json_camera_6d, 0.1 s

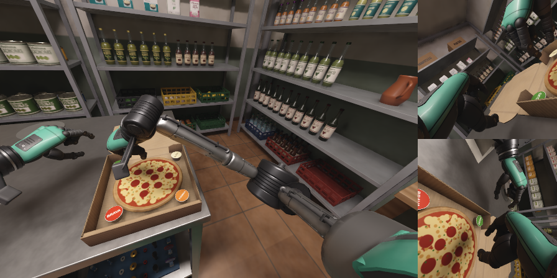R -228 52 432, -1 48 88, -99 -10 5, 18, tips 15 24 124, 16 70 125, 7 43 74, -10 40 66, -21 39 59. L -399 20 448, 10 16 98, -45 89 -10, 30, tips 15 -16 124, 15 -77 126, 6 -44 74, -10 -41 66, -21 -39 60. Base. Head -20 25. Camera 1255, 7 -81 -58
{"right": {"position": [-0.228, 0.052, 0.432], "rotation": [-0.113, 0.871, -0.479, -0.994, -0.102, 0.047], "gripper": 0.018, "thumb": [0.015, 0.024, 0.124], "index": [0.016, 0.070, 0.125], "middle": [0.007, 0.043, 0.074], "ring": [-0.010, 0.040, 0.066], "little": [-0.021, 0.039, 0.059]}, "left": {"position": [-0.399, 0.020, 0.448], "rotation": [0.887, 0.434, -0.158, -0.451, 0.887, -0.095], "gripper": 0.030, "thumb": [0.015, -0.016, 0.124], "index": [0.015, -0.077, 0.126], "middle": [0.006, -0.044, 0.074], "ring": [-0.010, -0.041, 0.066], "little": [-0.021, -0.039, 0.060]}, "base": [0.000, 0.000, 0.000], "head": [-0.350, 0.439]}

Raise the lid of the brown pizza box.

{"right": {"position": [-0.268, 0.082, 0.406], "rotation": [0.009, 0.838, -0.545, -0.996, -0.041, -0.080], "gripper": 0.019, "thumb": [0.015, 0.022, 0.124], "index": [0.016, 0.071, 0.125], "middle": [0.007, 0.044, 0.073], "ring": [-0.010, 0.040, 0.067], "little": [-0.022, 0.039, 0.060]}, "left": {"position": [-0.424, -0.004, 0.501], "rotation": [0.890, 0.407, -0.203, -0.418, 0.908, -0.010], "gripper": 0.030, "thumb": [0.016, -0.015, 0.124], "index": [0.015, -0.078, 0.126], "middle": [0.007, -0.044, 0.073], "ring": [-0.010, -0.041, 0.066], "little": [-0.021, -0.039, 0.060]}, "base": [0.000, 0.000, 0.000], "head": [-0.350, 0.439]}
